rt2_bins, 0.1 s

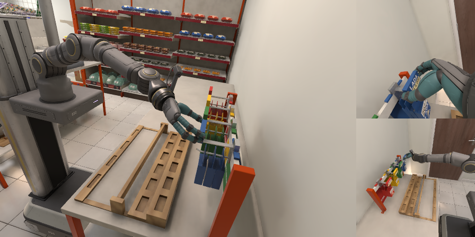R 766 -269 1098, 93 0 -36, 0 -100 0, 55, tips 13 7 105, 18 74 105, 4 75 105. Base. Camera 767 -629 1313, -15 86 -48, 97 23 11

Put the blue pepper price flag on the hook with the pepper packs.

0 128 128 126 128 128 128 127 128 124 128 128 131 128 128 131 129 128 128 128
